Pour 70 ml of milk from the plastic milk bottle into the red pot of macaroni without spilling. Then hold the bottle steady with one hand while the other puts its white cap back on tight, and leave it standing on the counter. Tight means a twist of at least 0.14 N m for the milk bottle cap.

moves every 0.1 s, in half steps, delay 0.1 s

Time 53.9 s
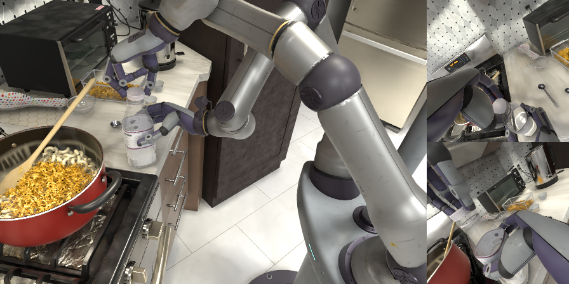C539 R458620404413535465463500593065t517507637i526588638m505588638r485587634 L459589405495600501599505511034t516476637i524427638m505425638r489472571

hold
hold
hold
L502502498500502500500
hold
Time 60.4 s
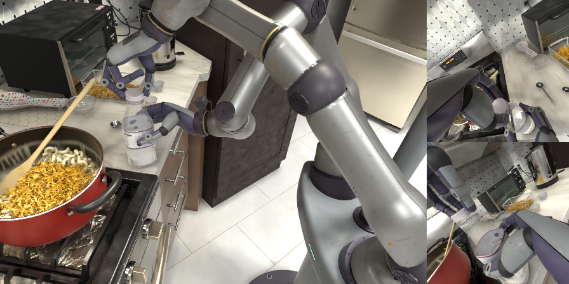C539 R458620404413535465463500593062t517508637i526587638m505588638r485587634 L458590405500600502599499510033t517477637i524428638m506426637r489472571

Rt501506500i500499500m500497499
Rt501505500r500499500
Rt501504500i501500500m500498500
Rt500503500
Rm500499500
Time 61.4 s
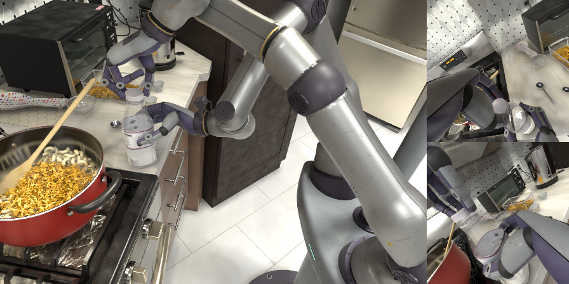C539 R458620404413535465463500593065t517507637i526588638m505588638r485587634 L458590405500600502599499510033t517477637i524428638m506426637r489472571

hold
hold
Rt501508500i500498500
Rt501507500m500497500
Ri500499500r500499500
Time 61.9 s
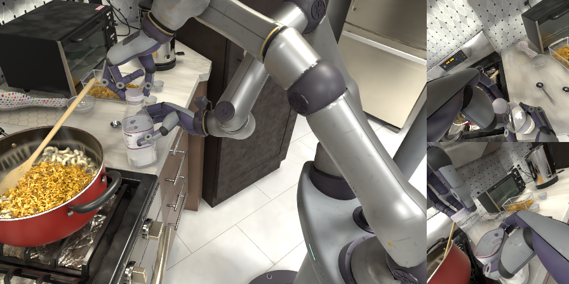C539 R458620404413535465463500593065t517507637i526588638m505588638r485587634 L458590405500600502599499510033t517477637i524428638m506426637r489472571

Rt501506500
hold
Rt500505500 Lt501477494i500510497
hold
Rm500498499
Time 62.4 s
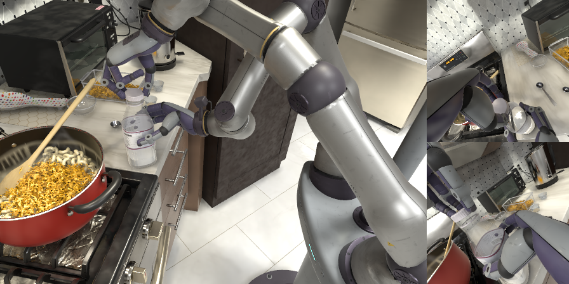C539 R458620404413535465463500593065t517506637i526588638m506588638r485587634 L458590405500600502599499510033t517477637i524428638m505426637r489472571

hold
Ri500499500
Rm500497500
Rt501507501i500498500
hold
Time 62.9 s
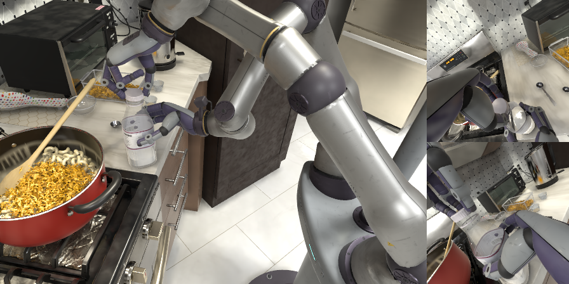C539 R458620404413535465463500593065t517506637i526588638m505588638r485587634 L458590405500600502599499510033t517477637i524427638m506426637r489472571

Rt501507500
Rt501511499i500496499m500496499
Rt501516499i500493499m500494499r500498500
hold
Rt501512500i500496500m500495499
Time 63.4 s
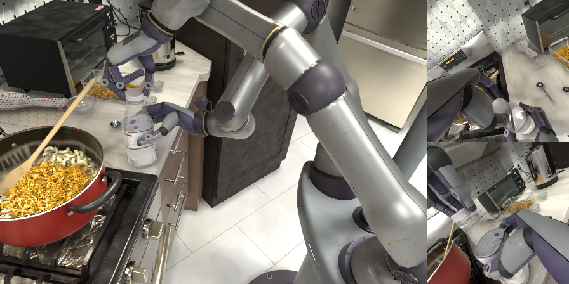C539 R458620404413535465463500593063t517508637i526587638m506588638r485587634 L458590405500600502599499510033t517477637i524427638m505426637r489472571

Rt501508500i500498500m500497499 Lt500478495i500510498
Rt500506500i500499500
Rt500505500i501499500m500498499
Rt500504500i501500500m500498500r500499500
Rt500503500
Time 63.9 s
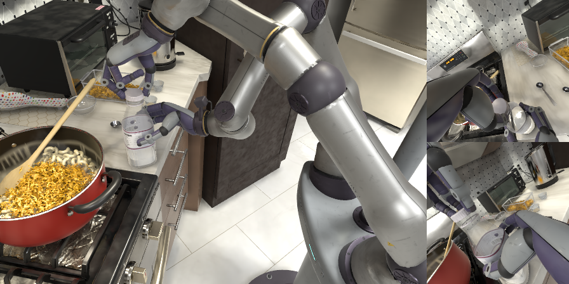C539 R458620404413535465463500593064t517507637i526588638m505588638r485587634 L458590405500600502599499510033t516477637i524427638m506426637r489472571

Rm500498500
hold
hold
Rt500508500i500498500m500497499
Rt501515500i500494500m500495499r500498499
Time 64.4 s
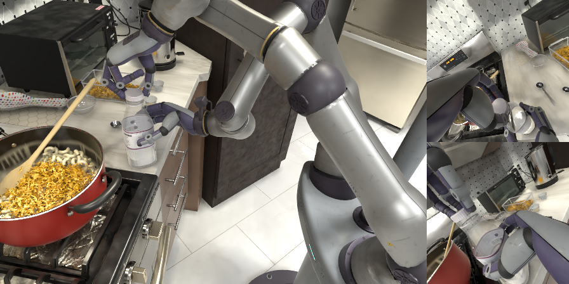C539 R458620404413535465463500593065t517506637i526588638m505588638r485587634 L458590405500600502599499510033t516477637i524428638m505426637r489472571

Rt501523499i499490499m500493499r500497499
Rt501523498
Ri499490498m500492498
Rt501519499i500491499
Rt501515499i500493499m500494498
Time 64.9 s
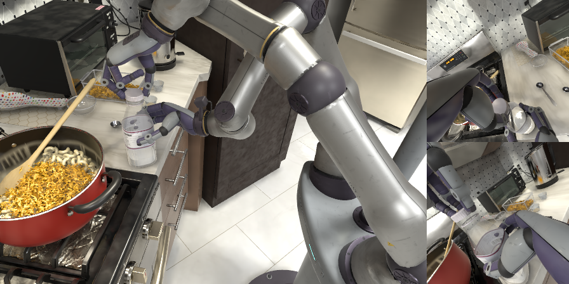C539 R458620404413535465463500593060t517510637i526586638m505587638r485586634 L458590405500600503599499510033t516477637i524428638m505426637r489472571

Rt500510500i500496500m500496500r500499500
Rt500507500i500498500m500497500
Rt500506500
Ri500498500
Rt500509500i500497500
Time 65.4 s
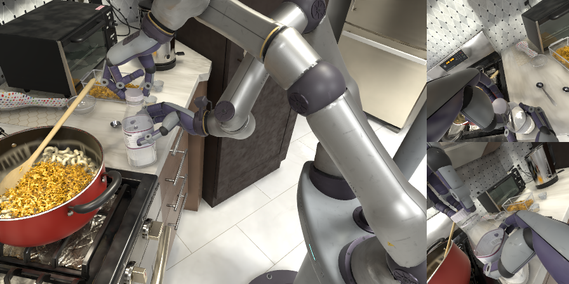C539 R458620404413535465463500593063t517508637i526587638m505587638r485587634 L458590405500600502599499510033t516477637i524428638m505426637r489472571

Rt501512500i500496500m500496499 L500504500498506498500
Rt501513500i500495500m500495499 L500504500498518498500
L500504500500526500500
Ri500495499 L502502500500528500500t501477494i500510497m499509497
Ri500495499 L502502500500528500500
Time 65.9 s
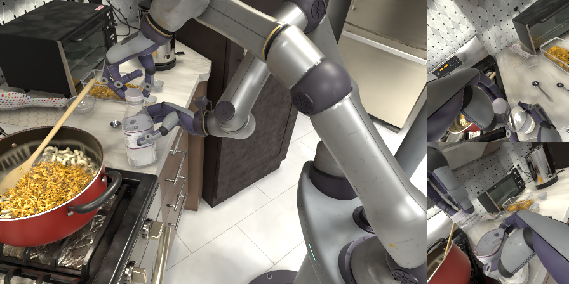C539 R458620404413535465463500593062t517508637i526587638m505587638r485587634 L458590405501600501600499494033t516477637i524427638m506426637r489472571

L500504500500528500500
L500504498500528500500
Rt500513499 L500502500500528500500
L500502500500528500500
L500502500500528500500
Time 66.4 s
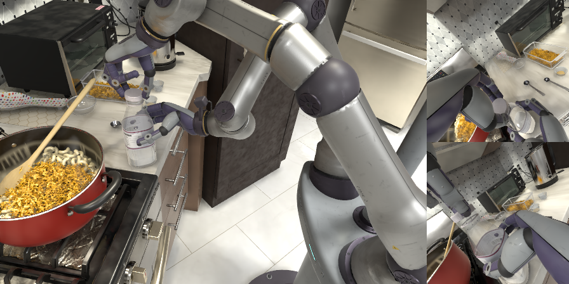C539 R458620404413535465463500593062t517509637i526587638m506587638r485587634 L459590405501600501595500469033t517476637i524427638m505426637r489472571

L500504498502528500500
Rt500511500i500496500 L502504498502528500500
Rt500510500i500496500 L502502498500528500500
Rt500509500i500497500m500496499 L500502500500528500500
Ri500497500 L500502500500524500500
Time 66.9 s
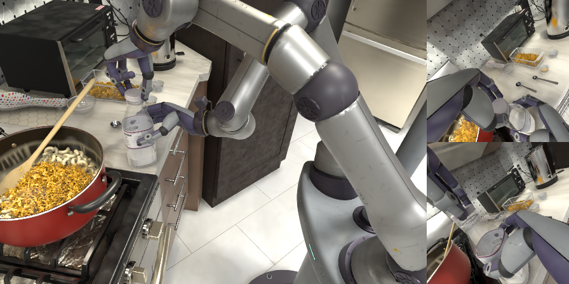C539 R458620404413535465463500593062t517508637i526587638m505587638r485587634 L459590405500600501584500445033t517476637i524427638m505426637r489472571

Rt500510500
Rt500512500i500496500m500495499
Rt500513500i500495500
Ri500494499
Rt500514499i500494499
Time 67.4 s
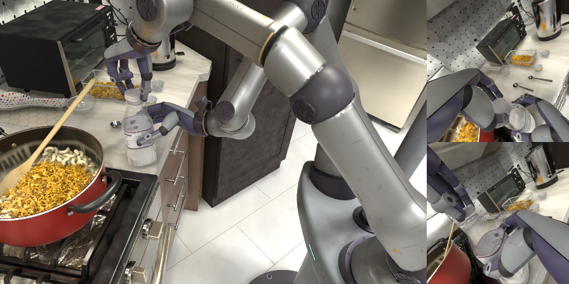C539 R458620404413535465463500593062t517508637i526587638m505587638r485587634 L459590405500600501581501441033t517476637i524427638m506425637r489472571

Ri500494499m500494499
Ri500494499
Rt500513500i500495500
Rt500511500i500496500m500495499
Ri500496500 Lt499478494i500511497
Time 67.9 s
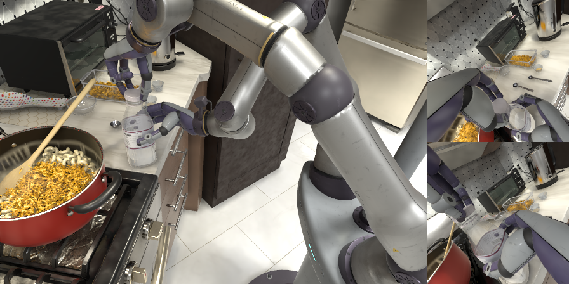C539 R458620404413535465463500593062t517509637i526587638m506587638r485587634 L459590405500600501581501441033t517476637i524427638m506425637r489472571

Rt500510500i500496500
Rt500511500
Rt500512499i500495499
Rt500513499i500495499
Rt500514499i500495499
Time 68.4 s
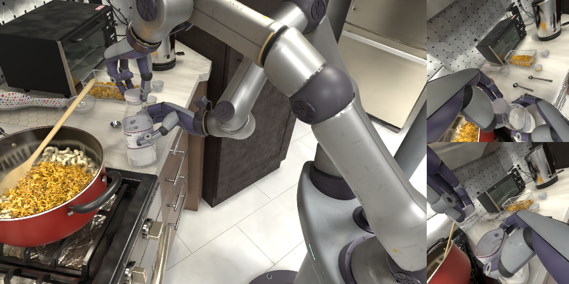C539 R458620404413535465463500593062t517508637i526586638m505587638r485587634 L459590405500600501581501441033t516476637i524427638m506425637r489472571

Rt500513500i500495500
Rt500511500i500496500
Rt500510500i500496500
Ri500497500
hold
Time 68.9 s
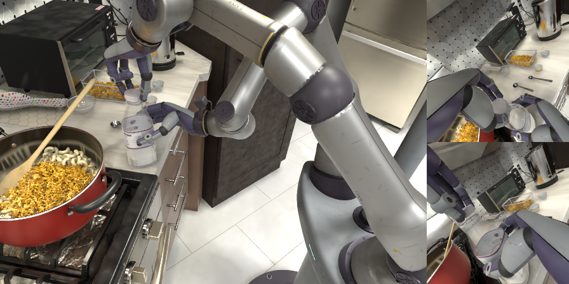C539 R458620404413535465463500593062t517508637i526587638m505587638r485587634 L459590405500600501581501441033t516476637i524427638m506425637r489472571

Rt500512499i500496499
Ri500495499
Ri500495499
Ri500496500
Rt500510500i501497500r499499500
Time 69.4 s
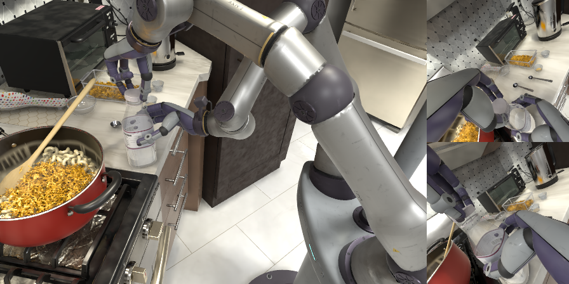C539 R458620404413535465463500593062t517508637i526587638m506587638r485587634 L459590405500600501581501441033t516476637i524427638m505425637r489472571

Rt500509500i501497500m500496499r499499500
Rt500508500i501497500
Ri501497500
Rt500510500i501497500
Rt500511500i501496500
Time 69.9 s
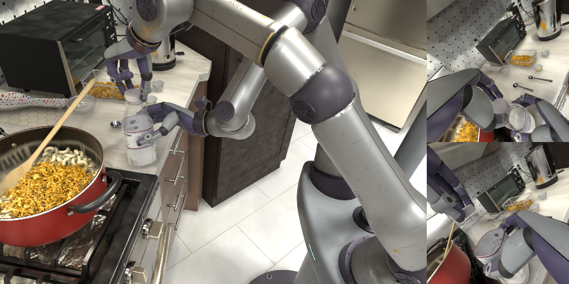C539 R458620404413535465463500593063t517508637i526587638m506587638r485587634 L459590405500600501581501441033t516476637i524427638m506425637r489472571

Rt500512500i501496500m500495499
Ri501496500
Ri501496500r499499500
Ri501496500
Ri501496499r499499500
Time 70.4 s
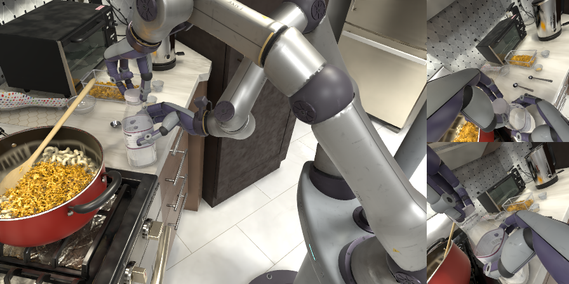C539 R458620404413535465463500593062t517508637i526587638m505587638r485587634 L459590405500600501581501441033t516476637i524427638m506425637r489472571

hold
hold
Ri501495500r499499500
Rt500513500i500495500m500494499r499499500
Ri500495500r499499500
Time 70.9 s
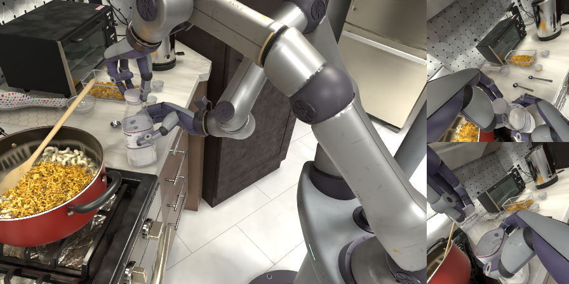C539 R458620404413535465463500593062t517508637i526587638m505587638r485587634 L459590405500600501581501441033t516476637i524427638m505425637r489472571

Ri501495499r499499500
Rt500514499i501494499 Lt501478494i500511497
Ri500494499m500494498r499498500
Rt500515499i500494499r499498500
Rt500514499i501494499r499498500
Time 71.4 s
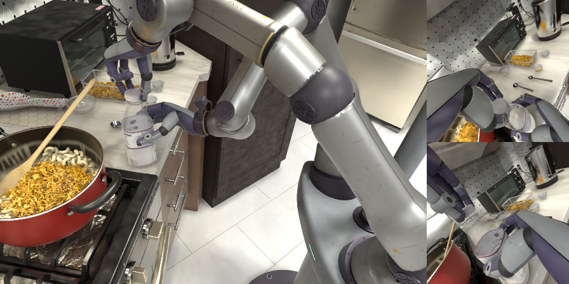C539 R458620404413535465463500593061t517509637i526586638m505587637r485586634 L459590405500600501581501441033t516476636i524427638m506425637r489472571

Rt500513499i501495500r499499500
hold
Rt500512500i501496500m500495499r499499500
Rt500510500i501496500r499499500
Rt500509500i501497500m500496499r499499500
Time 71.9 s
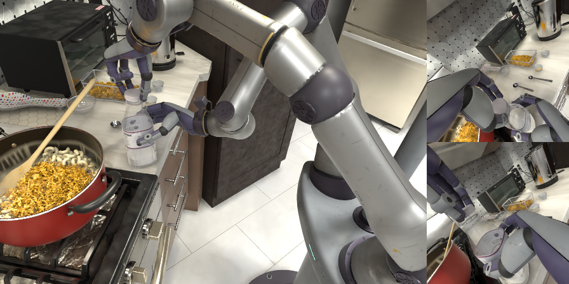C539 R458620404413535465463500593062t517508637i526586638m505587637r485586634 L459590405500600501581501441033t516476636i524427638m505425638r489472571

Rt500510499i501497499r499499500
Rt500511499i501496499m500495499r499499500
Rt500513499i501495499r499499500
Rt500512500i501495500r499499500
Ri501496500r499499500
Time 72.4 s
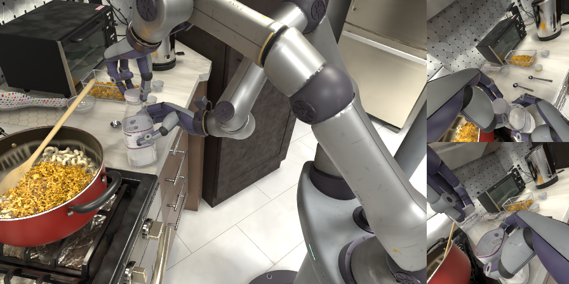C539 R458620404413535465463500593062t517508637i526587638m506587637r485587634 L459590405500600501581500441033t516476636i524427638m506425637r489472571

Rt500511500i501496500r499499500
Ri501496500r499499500
Ri501496500r499499500
Rt500512500i501496500r499499500
Lt502478495i500511497m499510497
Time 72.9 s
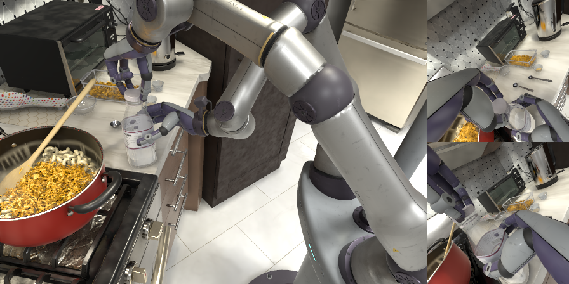C539 R458620404413535465463500593062t517508637i526587638m505587637r485587634 L459590405500600501581501441033t516476636i524427638m505425638r489472571

hold
Ri501495499r499499500
Rt500513499i501495499m500494499r499498500
Rt500514499i501495499r499498500
Ri501494500r499498500
